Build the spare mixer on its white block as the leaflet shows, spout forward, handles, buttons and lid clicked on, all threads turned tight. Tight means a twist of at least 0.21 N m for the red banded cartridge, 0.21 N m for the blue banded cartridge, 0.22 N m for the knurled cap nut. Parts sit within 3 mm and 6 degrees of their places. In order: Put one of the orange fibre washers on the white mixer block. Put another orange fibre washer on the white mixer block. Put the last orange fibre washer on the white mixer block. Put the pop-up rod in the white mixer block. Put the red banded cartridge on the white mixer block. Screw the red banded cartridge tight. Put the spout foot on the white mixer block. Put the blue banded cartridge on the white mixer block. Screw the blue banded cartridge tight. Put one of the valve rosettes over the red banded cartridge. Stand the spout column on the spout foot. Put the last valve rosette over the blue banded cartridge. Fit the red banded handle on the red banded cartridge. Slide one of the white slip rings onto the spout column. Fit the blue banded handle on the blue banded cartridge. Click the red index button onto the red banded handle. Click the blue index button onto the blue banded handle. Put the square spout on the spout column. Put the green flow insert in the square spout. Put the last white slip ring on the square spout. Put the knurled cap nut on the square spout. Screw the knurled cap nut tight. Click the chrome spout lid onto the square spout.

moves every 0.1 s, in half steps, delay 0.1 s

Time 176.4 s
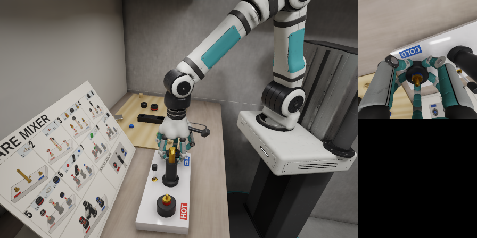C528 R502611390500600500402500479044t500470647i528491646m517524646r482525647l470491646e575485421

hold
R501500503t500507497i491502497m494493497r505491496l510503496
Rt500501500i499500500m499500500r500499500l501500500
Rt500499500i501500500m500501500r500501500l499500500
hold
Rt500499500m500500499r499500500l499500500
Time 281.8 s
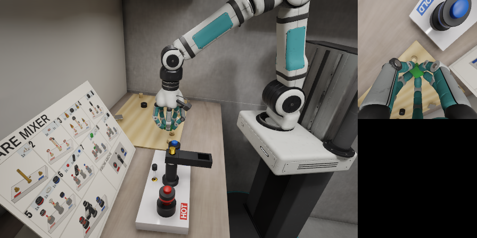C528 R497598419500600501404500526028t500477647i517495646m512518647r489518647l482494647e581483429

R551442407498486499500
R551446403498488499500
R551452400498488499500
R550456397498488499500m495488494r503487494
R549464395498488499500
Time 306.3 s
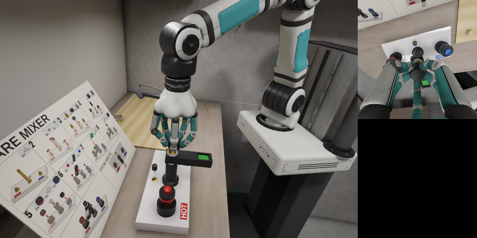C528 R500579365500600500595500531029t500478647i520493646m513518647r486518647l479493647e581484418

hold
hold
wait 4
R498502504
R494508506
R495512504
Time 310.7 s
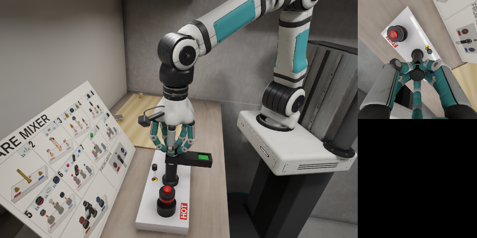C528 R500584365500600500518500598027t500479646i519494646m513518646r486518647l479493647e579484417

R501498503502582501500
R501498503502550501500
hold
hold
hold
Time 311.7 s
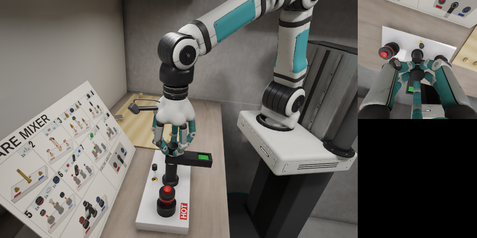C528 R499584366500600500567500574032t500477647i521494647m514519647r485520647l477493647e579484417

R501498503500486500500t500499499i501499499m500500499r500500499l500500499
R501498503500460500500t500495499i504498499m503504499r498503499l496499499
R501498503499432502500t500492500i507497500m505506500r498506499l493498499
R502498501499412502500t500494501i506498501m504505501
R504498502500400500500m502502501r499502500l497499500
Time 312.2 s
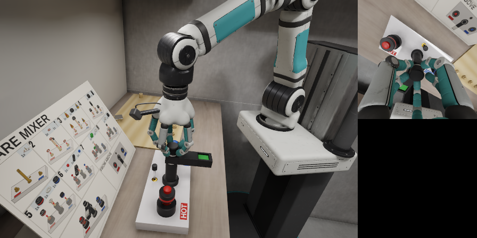C528 R499584366500600500535500594042t500471646i526492646m517523646r483523646l473491646e579484417

R504498502500396500500
R501498503500396500500
R501498503500396500500
R503498504500396500500
R503498504500394500500
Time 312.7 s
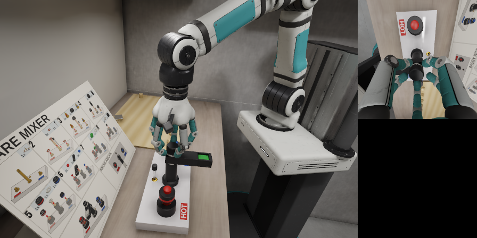C528 R499584366500600500442500582045t500469647i528491646m518524646r482524646l471491646e579484417

R501498503500394500500
R502498501500396500500
R502498501500396500500
R503498504500396500500
R503498504500396500500
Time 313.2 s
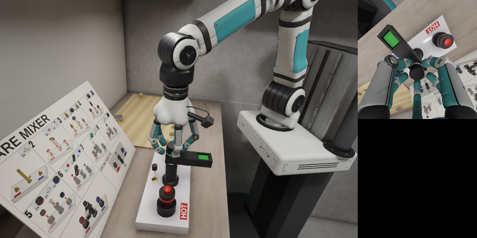C528 R499584366500600500400500497045t500469647i528491646m518524646r482524646l471491646e579484417

R501498503500396500500
R502498501500396500500
R502498501500396500500
R503498504500394500500
R503498504500394500500
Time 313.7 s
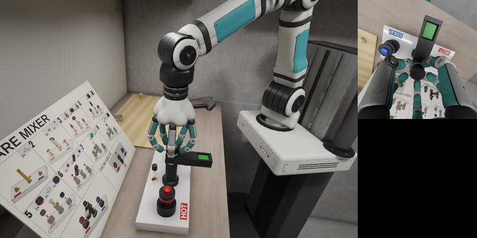C528 R499584366500600500446500416045t500469647i528491646m518524646r482524646l471491646e579484417

R501498503500396500500
R502498501500396500500
R502498501500396500500
R504498502500396500500
R501498503500396500500
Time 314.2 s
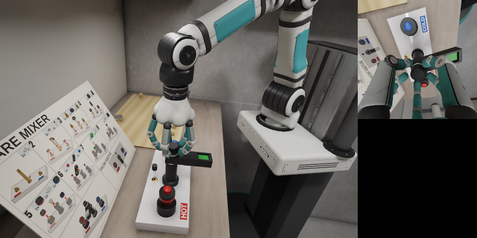C528 R499584366500600500540500408045t500469647i528491646m518524646r482524646l471491646e579484417

R501498503499396502500
R501498503499394502500
R503498504500394500500
R503498504500398500500t500502499i499500500m499499500
R502498501500406500500t500506499i496501500m497496500r502497500l504501500
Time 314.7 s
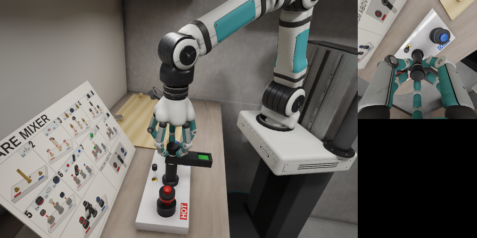C528 R499584366500600500598500483045t500469647i528491646m518524646r482524646l471491646e579484417

R502498501500420500500t500505500
R501498503500448500500t500504500i496501500m497496500r503497500
R501498503500476500500t500504500i496501500m497496500r503497500l504501500
Rt500504500i496501500m497496500r503497500l504501500
R504498502499504502500t500504500i496502500m497496500r503496500l504501500
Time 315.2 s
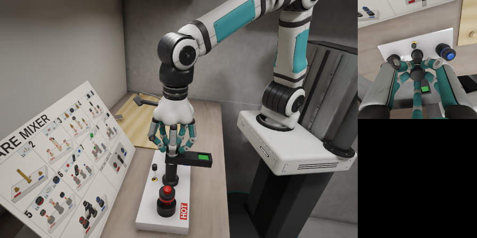C528 R499584366500600500594500533033t500477646i523492647m514519647r485521646l476492646e579484417

R503498504499534502500t500499500i495502500m500500499r499501500l504501500
R501498503500568500500t500501500i499500500m499498499r501499500l500501500
R501498503500590500500t500509496i489504495m492490494r507490495l511503495
R502498501500602500500t500517492i479507487m485481487r514480488l522506488
R502498501500606500500t500521488i472510480m480475480r518475481l529508481
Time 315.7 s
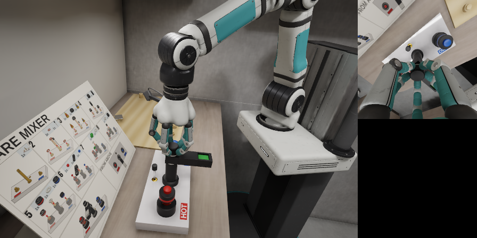C528 R500584366500600500598500481029t500479646i519493647m514517647r486520647l478494646e579484417

R502498501500608500500
R500496500499608502500t500519488i474510481m480477481l527507482
R500496500499606502500i474510482r516476482
R499496502499606502500l527506483
R499496502498608499500
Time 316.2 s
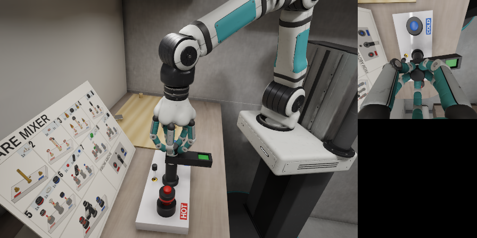C528 R500584366500600501537501407027t500480646i519493646m515516646r487519646l479495646e579484417

R499496502498608499500
R497496501499608502500
R497496501501606503500
R497496501500606500500m479478481
R496496503500608500500
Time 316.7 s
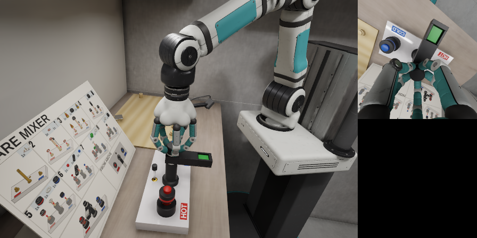C528 R500585366500600500442500419027t500480646i519493646m515516646r487519646l479494646e579484417

R498496504499608502500
R498496504499606502500
R497496505500606500500
R497496505500608500500
R497496505500608500500i475511482m478479481r516477483l527506483
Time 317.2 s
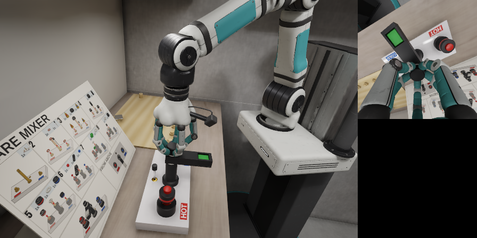C528 R500585365500600500400500505027t500479646i519492646m514516646r487518646l479494646e579484417

R499496506500608500500
R499496506502606501500
R499496506502606501500
R500496504500608500500
R502496505499608502500
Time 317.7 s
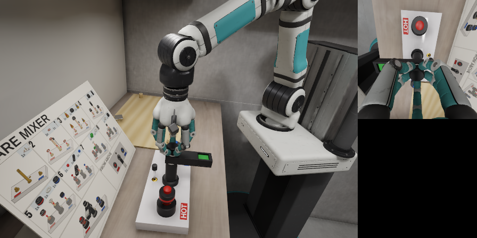C528 R500585365500600500451500587027t500479646i518493646m514516646r486518646l478493646e579484417

R502496505500606500500
R502496505500606500500
R502496505500606500500
R503496504500598500500
R503496504500582500500
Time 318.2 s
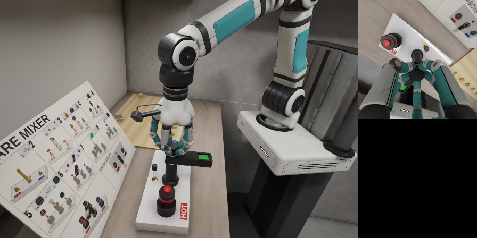C528 R499585366500600500545500589027t500479646i518493646m513516646r486518646l478493646e579484417

R503496504500548500500
R503496504500518500500
hold
Rr518478482
Rt500515492i481508488m484483487r514483488l522505488
R503496504500496500500t500505498i493503497m494494497r505494497l508502497
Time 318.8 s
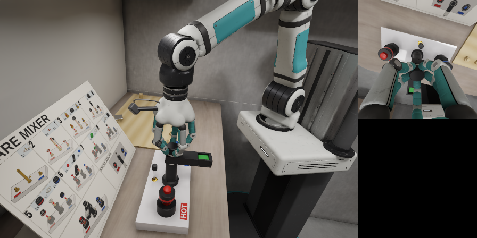C528 R499585366500600500570500571027t500479646i518493646m513516646r486518646l478493646e579484417

Rt500499500i501500500m500501500r499500500l499500500
R504496502500494500500
R502498501500492500500t500500499m500500499r500501499
R502498501500490500500t500500499i500500499m500500499l500500499
R501498503500484500500t500498499i502499499m501502499r499502499l498500499
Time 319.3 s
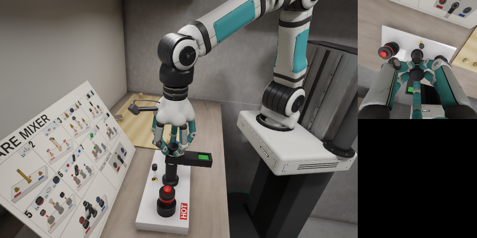C528 R499585366500600500566500575032t500477646i521493646m514518647r484519646l476492647e579484417

R503496504500460500500t500494500i507498500m504506500r497505500l494498500
R503498504500434500500t500493500i508498500m504506500r497506500
R502498501499412502500t500496501i506499501m502505501r499504501l497499501
R502498501499400502500r500501501
R501498503500396500500m500501500
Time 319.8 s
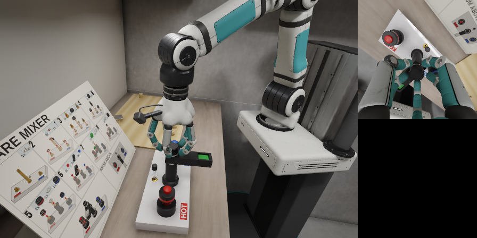C528 R499584366500600500517500599045t500470646i528491646m518524646r482525646l471491647e579484417

R501498503500396500500
R501498503500396500500
R504498502500396500500
R504498502500396500500
R501498503500394500500
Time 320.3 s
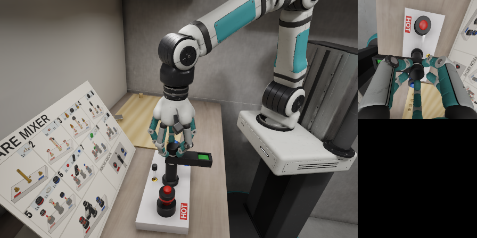C528 R500584366500600500428500569044t500470647i529491647m518524646r482525647l471491647e579484417

R501498503500394500500
R501498503500396500500
R502498501500396500500
R502498501500396500500
R501498503500396500500
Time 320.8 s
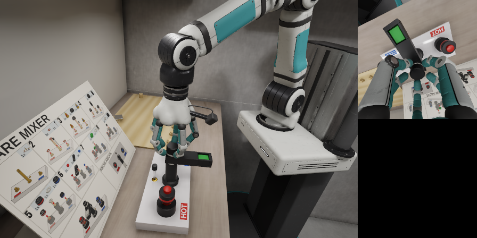C528 R499584366500600500402500478044t500470647i529491647m518524646r482525647l471491647e579484417

R501498503500396500500
R503498504500396500500
R504498502500394500500
R502498501500394500500
R501498503500396500500
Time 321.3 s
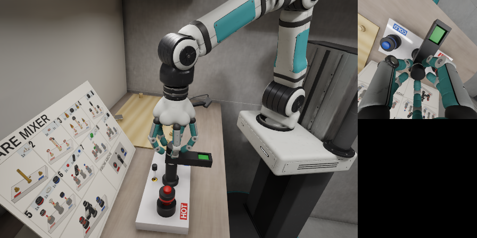C528 R500584366500600500464500407044t500470647i529491647m518524646r482525647l471491647e579484417

R501498503500396500500
R501498503499396502500
R502498501499396502500
R504498502500396500500
R504498502500396500500
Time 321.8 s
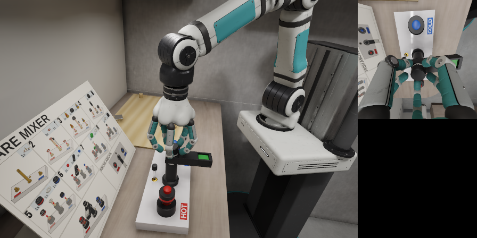C528 R499584366500600500557500418044t500470647i529491647m518524646r482525647l471491647e579484417

R501498503500396500500
R501498503500394500500
R501498503500396500500t500502500i498501500m499499500r501498500l502501500
R503498504499406502500t500505500i495502500m498497500r503496500l505502500
R503498504499420502500t500505500r503496500l505502500
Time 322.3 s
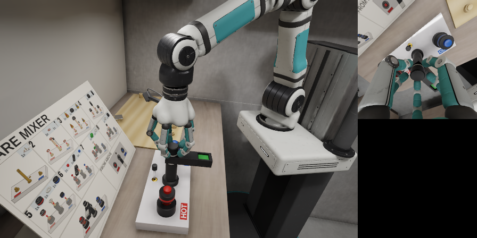C528 R499585366500600500600500501042t500471647i528491647m517524646r483524647l472491647e579484417

R502496501500448500500t500505500i495502500m498496500r504495500l506501500
R502498501500476500500t500505500i495501500m497496500r504495500l506501500
Rt500505500i495501500r504495500l506502500
R503498504500504500500t500501500i495502500m497496500r500499499l501501499
R501498503500534500500t500504498i494502498m497496498r505494497l507502497
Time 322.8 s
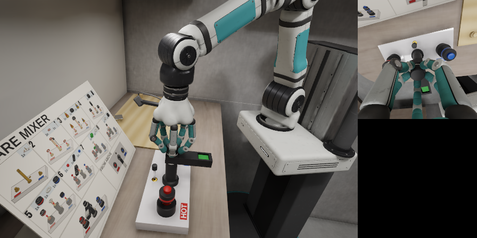C528 R500584366500600500595500533031t500478647i522493647m514520647r486519648l478493648e579484417

R501500503500568500500t500513494i484505491m490487492r512484490l518506490
R501498503500590500500t500517491i479507487m487483488r515479486l524507486
R501498503500602500500i478508486m486483487r515478485l525507485
R501498503500606500500t500518490i476509484m484481486r516476483l527506484
R501498503499608502500t500519489i474510482m482480484r517474481l529507482
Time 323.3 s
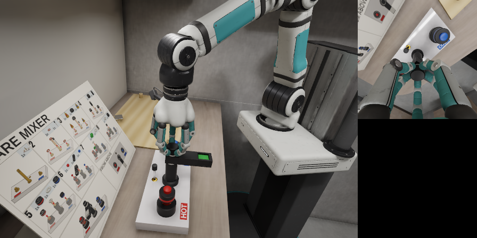C528 R499585366500600500592500462028t500480646i520493647m514517646r487519647l479494647e579484417

R502498501499608502500t500520488i473510481m481479483r518473480l530507481
R502496501500606500500m481479482l530506480
R502496501500606500500
R499498502500608500500
R499496502500608500500
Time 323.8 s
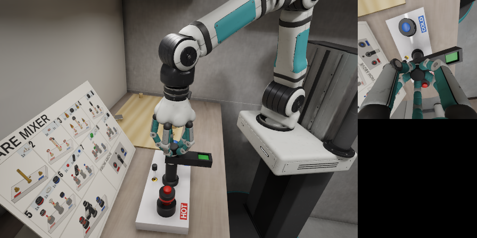C528 R500585366500600500518500402027t500480646i520493646m514517646r487518647l480494647e579484417

R499496502500608500500
R499496502500606500500
R499496502499606502500
R499496502499608502500
R498496504500608500500i473511481m480480483r517473480l530506481
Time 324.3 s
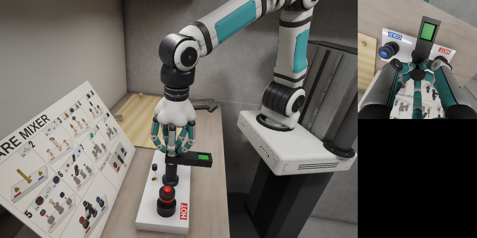C528 R500585366500600500427500432027t500480646i520493646m514517646r487518647l480494647e579484417

R498496504500606500500
R498496504499606502500
R498496504499608502500
R498498504500608500500
R498498504500608500500
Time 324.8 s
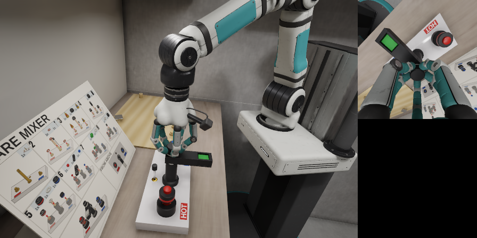C528 R500585365500600500403500525027t500479646i519493646m513517646r487518647l479493647e579484417

R499496506499606502500
R499496506499606502500
R500498504499608502500
R500498504500608500500m481481483r518475480
R500496504500606500500
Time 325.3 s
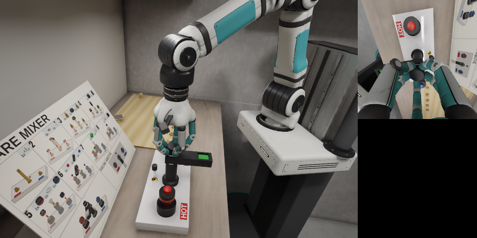C528 R500585365500600500469500595027t500479646i519493646m513517646r486517647l479493647e579484417

R500496504500606500500
R502498505501606503500
R502498505501598503500
R502496505500582500500
R503496504500550500500
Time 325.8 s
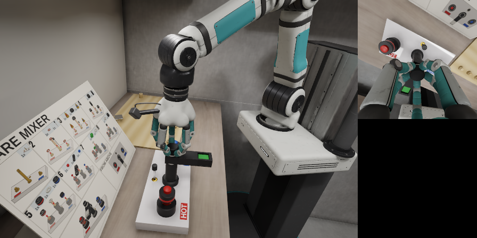C528 R500585366500600500559500581027t500479646i519494646m513517646r486517647l479493647e579484417

hold
hold
Rt500519489i476509484m483483486r517477483l528506483
Rt500515492i480507488m486486489r514481487l523505487
R501496503500498500500t500505498i493503497m495495497r505493497l508502497
R501496503500496500500t500499500i501500500m501500500r500501500l500501500
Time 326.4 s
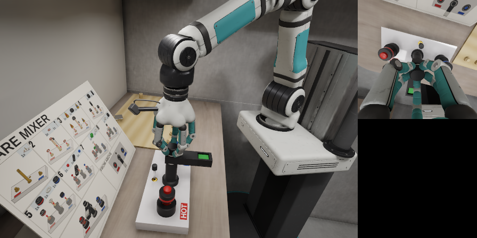C528 R499585366500600500570500572028t500479647i519494646m513518646r486518647l479493647e579484417

R503498504500494500500l500500499
R503498504500492500500t500500499m500500499r500500499l500500499
R501498503500492500500t500500499i500500499m500501499r500500499l500500499
R501498503502486501500t500498499i502499499m501502499r499502499l498500499
R503498504502460501500t500494499i507498499m504506500r497506499l494499499
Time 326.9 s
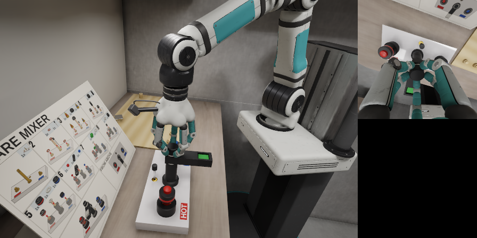C528 R499585366500600500565500576032t500476647i521493646m514519646r484519647l476492647e579484417

R504498502500430500500t500493500i507498500m504506501r497507499l493499499
R502498501498410499500t500495501m503504501r499504500l496499500
R501498503500400500500t500499501m501501501
R501498503500396500500r501499500
R502498501500396500500l501500500
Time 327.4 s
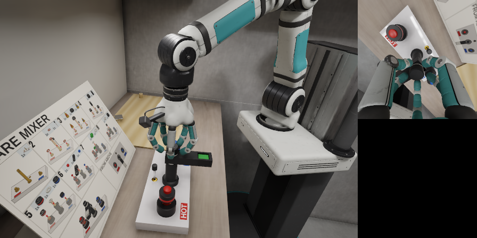C528 R499585366500600501497499600045t500470647i528491646m518525646r482525647l471491646e579484417

R501498503500396500500
R501498503500394500500
R501498503500394500500
R504498502498396499500
R504498502498396499500
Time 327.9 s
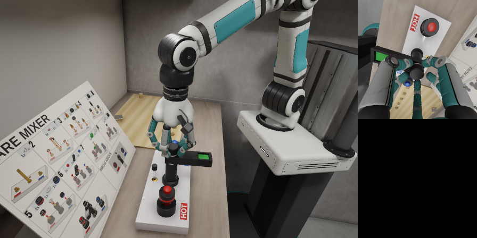C528 R499585366500600500415500553044t500470647i528491646m518525647r482524646l472491646e579484417

R501496503500394500500
R501498503500394500500
R502498501500394500500
R501498503500396500500
R501498503500396500500
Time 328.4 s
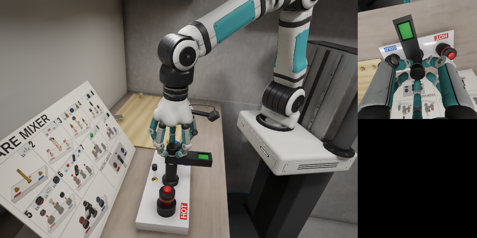C528 R499585366500600500409500458044t500470647i528491646m518524647r482524646l472491646e579484417

R503498504500394500500
R504498502500394500500
R502498501500394500500
R502498501500396500500
R501498503499396502500
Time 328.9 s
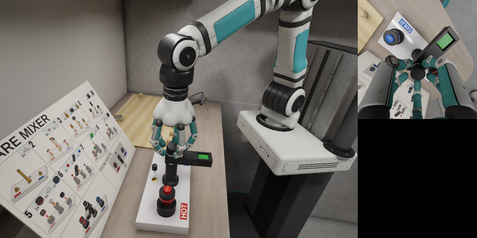C528 R499585366500600500485500401044t500470647i528491646m518524647r482524646l472491646e579484417

R501498503499394502500
R503498504500394500500
R502498501500396500500
R502498501500396500500
R501498503500396500500t500502500i499500500m499499500r501499500l501501500
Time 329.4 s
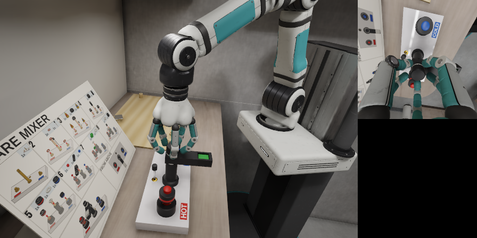C528 R499585366500600500574500433044t500470647i528491646m518524647r482524646l472491646e579484417

R503498504500404500500t500506500i496501500m497496500r503496500l504502500
R503498504500418500500
R502498501499448502500t500506500i496501500m497496500r503496500l504501500
R502498501499476502500t500506500i496501500m497496500r503496500l504501500
Rt500506500i496501500m497496500r503496500l504501500
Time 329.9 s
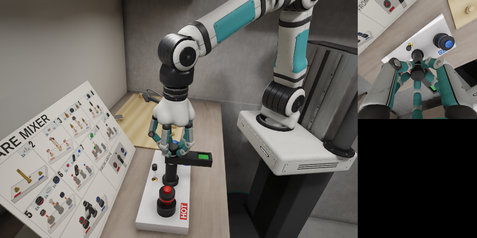C528 R499585366500600500600500496033t500477647i524492646m515520647r485521647l476492646e579484417

R501498503500504500500t500501499i496501500m500499500r500501500l504501500
R501498503500534500500i496502500l505501500
R503500504500564500500t500508496i495502497m495493496r505493496l506502497
R503500504500586500500t500516493i485506491m487484490r512482490l516505491
R504498502500598500500t500522488i475509483m481476482r517474482l525508483
